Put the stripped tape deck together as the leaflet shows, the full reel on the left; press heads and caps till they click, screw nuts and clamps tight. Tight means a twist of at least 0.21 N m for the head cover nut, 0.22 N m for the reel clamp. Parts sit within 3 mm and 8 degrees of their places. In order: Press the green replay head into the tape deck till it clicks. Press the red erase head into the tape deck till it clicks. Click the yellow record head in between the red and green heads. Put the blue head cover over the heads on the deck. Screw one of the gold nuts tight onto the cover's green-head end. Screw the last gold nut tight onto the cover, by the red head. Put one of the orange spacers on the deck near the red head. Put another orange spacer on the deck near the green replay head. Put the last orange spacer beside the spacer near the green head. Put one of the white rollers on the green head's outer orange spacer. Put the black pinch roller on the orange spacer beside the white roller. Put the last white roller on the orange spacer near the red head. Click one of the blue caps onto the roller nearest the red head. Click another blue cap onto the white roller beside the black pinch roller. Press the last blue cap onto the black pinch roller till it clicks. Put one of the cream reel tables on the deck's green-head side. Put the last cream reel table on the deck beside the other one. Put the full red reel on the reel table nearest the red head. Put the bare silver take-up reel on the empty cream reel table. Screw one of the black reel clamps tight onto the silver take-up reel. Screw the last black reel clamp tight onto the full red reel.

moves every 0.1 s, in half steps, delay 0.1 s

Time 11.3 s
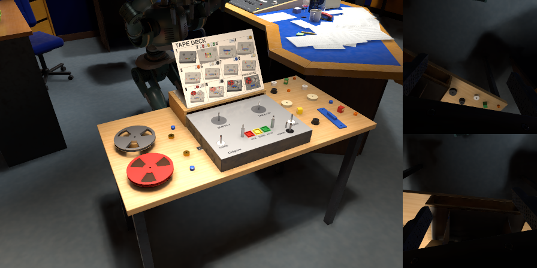C536 R480620657500600500571500570110e422600624 L523623698500600501571499571110e558602754

hold
B500499499
B501497497
B502495493
B504492489
B505490485
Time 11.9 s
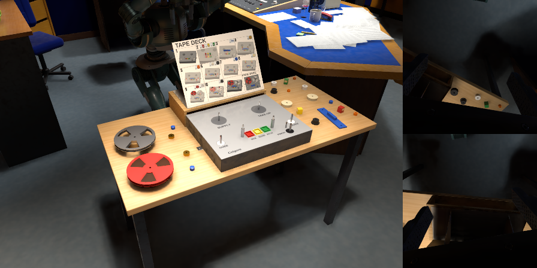C536 R478620655500600500572500569110e419600622 L522623696500600500572499570110e557602750

B506487482
B507484478
B508482475
B509479472
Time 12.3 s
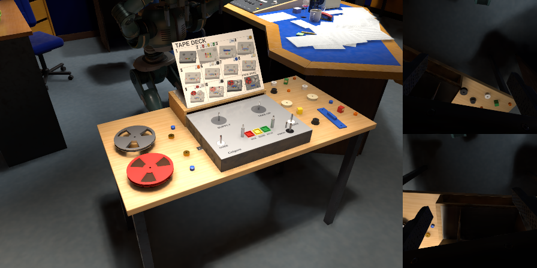C536 R471620647500600500576500565110e409600617 L517623686500600500576499565110e555602737

B509477469
B510475466
B511473463
B512471460
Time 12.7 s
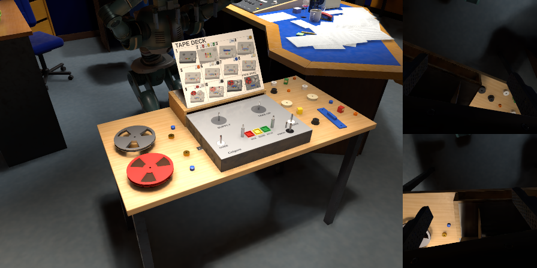C536 R456620634500600500583500556110e393600611 L506623667500600500582499557110e550602715

B513469457
B514467455
B514465453
B514464451
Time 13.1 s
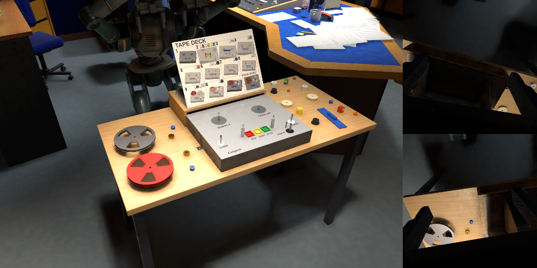C536 R439620621500600500589500546110e370600605 L492623648500600500588499547110e540602688

B515462449
B516461447
B516460446
B516460445
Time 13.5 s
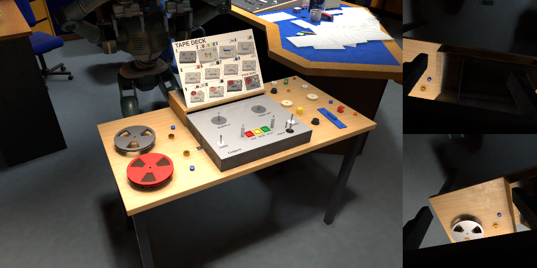C536 R414620607500600500595500532110e343600602 L470623626501600500594499533110e524602657

B516459444
B516458443
B516458443
B517458443
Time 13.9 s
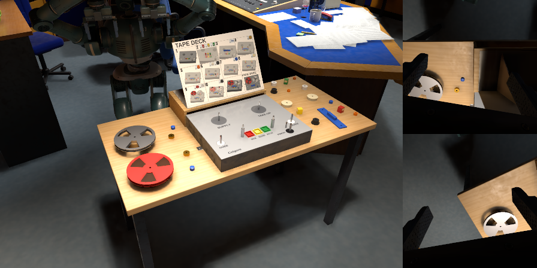C536 R384621597500600500599500516110e314600604 L443623606501600500599499517110e501602628

B517458443
B517458443
B516459444
B516459445
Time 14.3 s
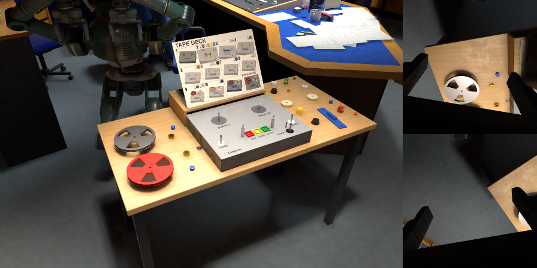C536 R350621591500600500600500497110e285600610 L409623589501600500600499498110e474602603

B516460446
B516461447
B515462448
B514463450
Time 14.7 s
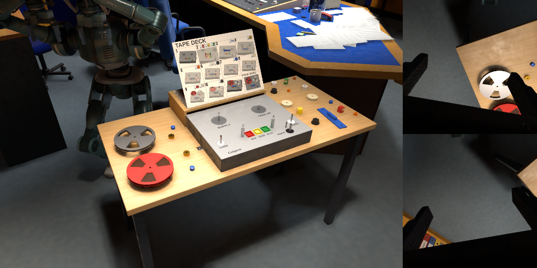C536 R324620591500600500599500483110e259600620 L382623581501600500599499484110e444602584

B514465452
B514466454
B513468456
B512470459
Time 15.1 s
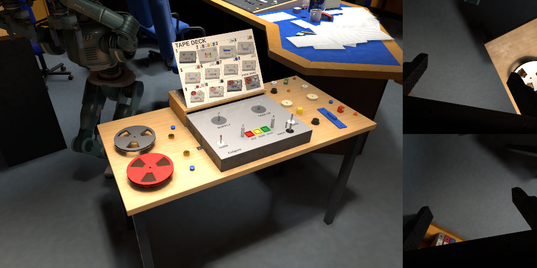C536 R298620595500600500595500470110e238600633 L354623577501600500596499470110e417602571

B512472461
B511474464
B510476467
B509478471
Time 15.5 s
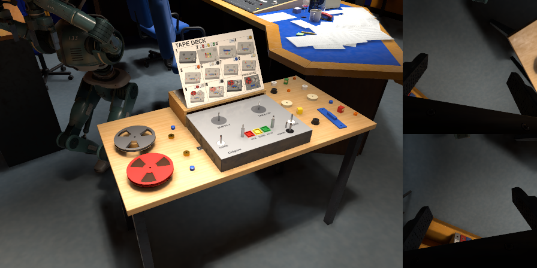C536 R277621601500600500591500459110e224600644 L331623576501600500592499460110e394602564

B509481474
B508483477
B506486480
B505488483
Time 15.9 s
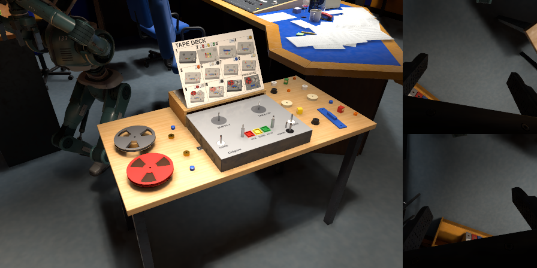C536 R264621606500600500588500453110e214600652 L316623577501600500588499453110e379602560

B504491487
B503493491
B501496495
B501499498
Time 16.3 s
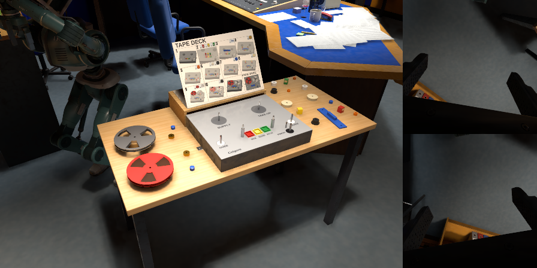C536 R258621609500600500586500450110e211600656 L309623578501600500587499450110e372602559

B503499502
B507498506
B511497509
B515496512
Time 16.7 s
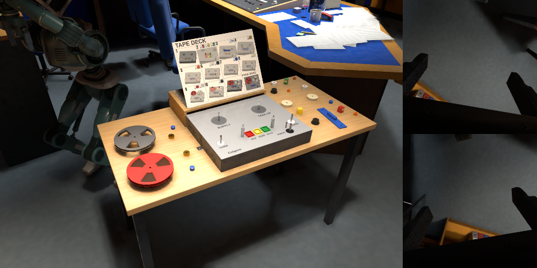C536 R257620607500600500587500450110e209600653 L309622577501600500587499451110e372602558

B519494516
B523493520
B527492523
B531492525
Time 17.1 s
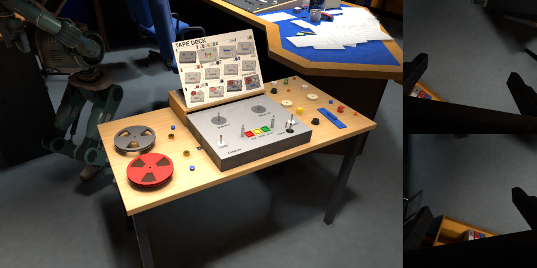C536 R254620597500600500589500455110e203600640 L307622570501600500589499455110e371602554

B535491528
B539490532
B543489536
B546488538
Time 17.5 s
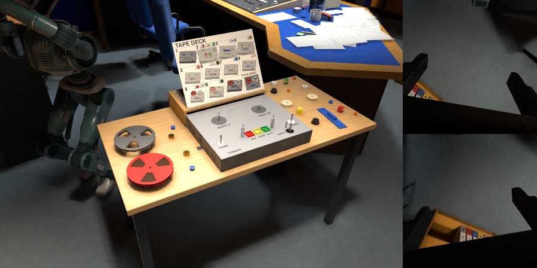C536 R249620580500600500593500463110e194600616 L304622557501600500593499463110e369602546

B549487540
B552486543
B555486546
B558486548
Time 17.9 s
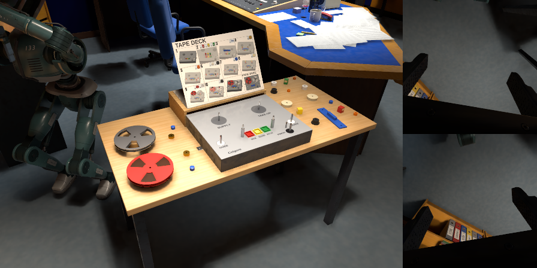C536 R245620555500600500597500474110e186600584 L302623539501600500597499475110e368602536

B560485550
B563484552
B565484554
B568484556
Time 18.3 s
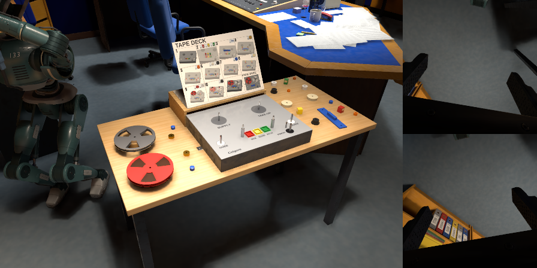C536 R244620525500600500599500489110e181600543 L303622518501600500599499490110e369602524

B570483558
B571483558
B572483559
B573483560
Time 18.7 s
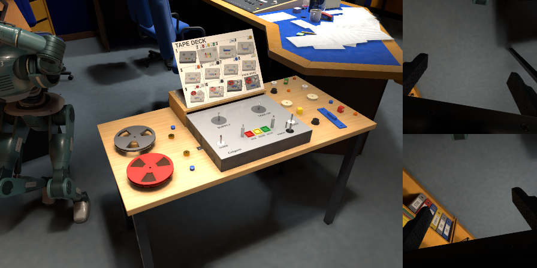C536 R249620490500600500600500506110e184600497 L308623493501600500600499507110e372602511

B574482562
B575482562
B576482562
B576482562
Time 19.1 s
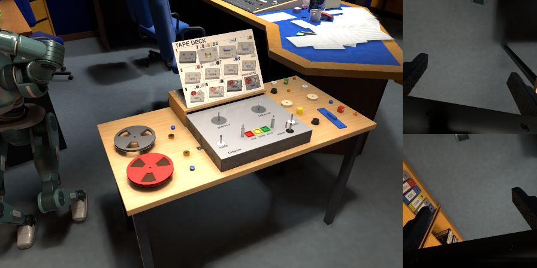C536 R260620455500600500597500524110e195600450 L318623469501600500597499525110e377602497

B575482563
B575482562
B575482562
B574482561
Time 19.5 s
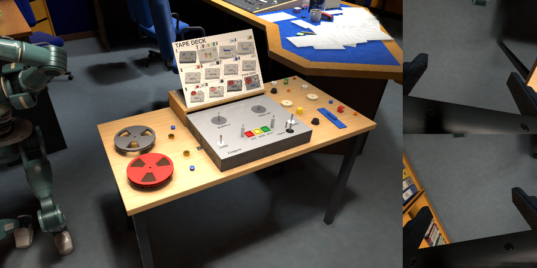C536 R281620418500600500590500544110e215600405 L334622443501600500590499544110e385602485

B573483560
B571483559
B570483558
B569483557
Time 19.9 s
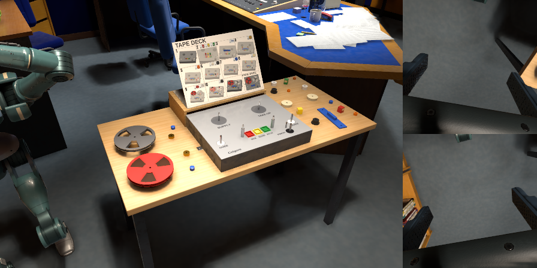C536 R301620393500600500582500557110e241600366 L350623427500600500582499558110e395602475

B567484555
B565484553
B562485551
B559485549
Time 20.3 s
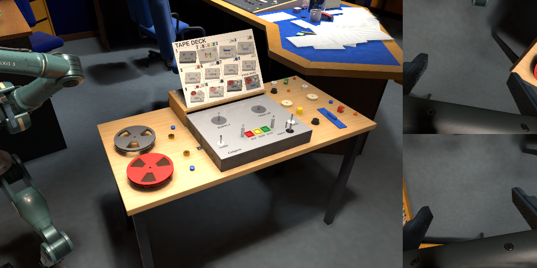C536 R325620371500600500572500570110e271600335 L369623412500600500571499570110e405602467

B557486547
B554486545
B551487542
B547488540
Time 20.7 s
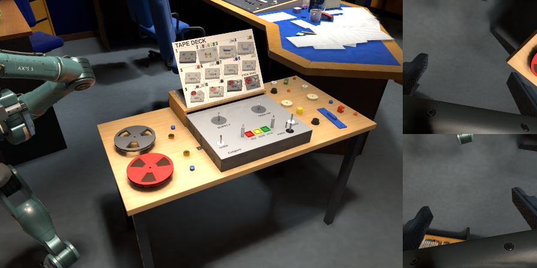C536 R349621356500600500562500579110e299600313 L386623403500600501561499579110e415602462

B544488537
B540489534
B537490530
B533491527
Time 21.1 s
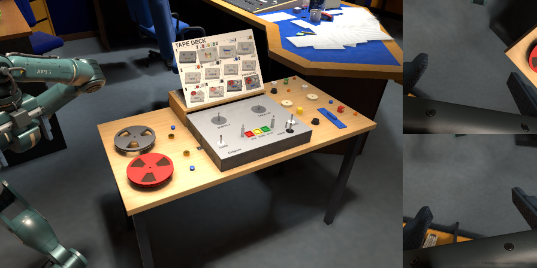C536 R368621347500600500553500585110e322600299 L400623397500600501552499585110e422602459

B530492524
B525493521
B521494518
B517495515
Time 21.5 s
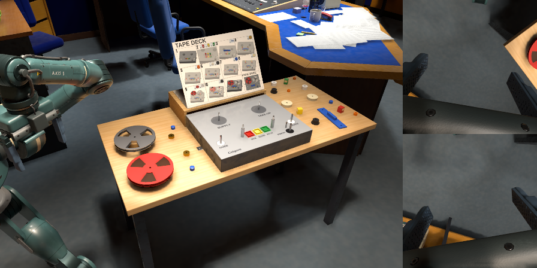C536 R382621341500600500547500588110e337600292 L410623394500600501546499589110e427602458

B514496511
B509497508
B505499504
B502499502
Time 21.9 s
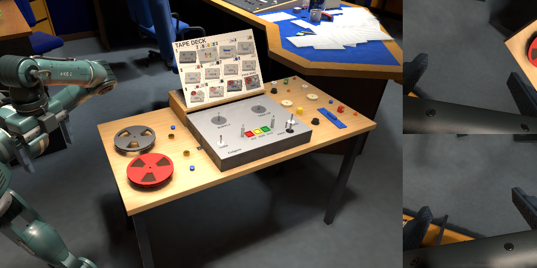C536 R388621340500600500544500590110e344600289 L414623393500600501544499590110e429602457

B502498503
B505496507
B509494511
B512491515
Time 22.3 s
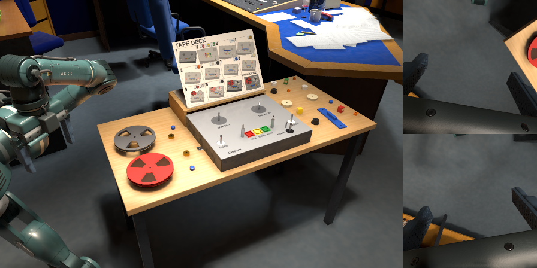C536 R389620339500600500543500590110e347600287 L415622393500600501542499591110e429602457

B514489519
B517487523
B520485527
B523483531
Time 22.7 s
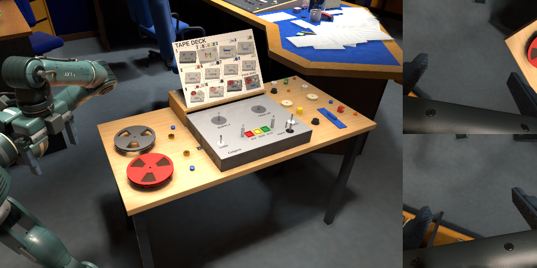C536 R396620336500600500538500593110e358600281 L419622391500600501537499593110e429602456

B525481534
B528479537
B530477541
B533476544
